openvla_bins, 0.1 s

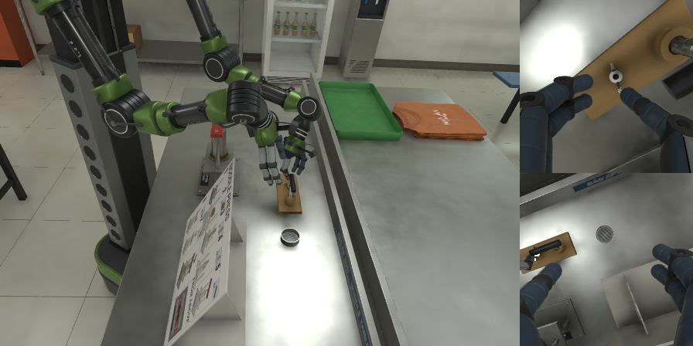R 48 -18 919, 29 79 54, -24 61 -76, 94, tips 0 -56 146, 12 55 147, -12 55 147. L 116 -1 1234, 0 78 62, -67 46 -58, 28, tips 0 23 146, 12 -22 146, -12 -22 146. Base. Camera 853, 5 -77 -63

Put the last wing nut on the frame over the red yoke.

128 128 128 128 128 128 191 128 128 128 128 128 128 128 128 128 128 129 128 129 127 130 56 128 128 128 128 128 128 128 128 128 128 128 128
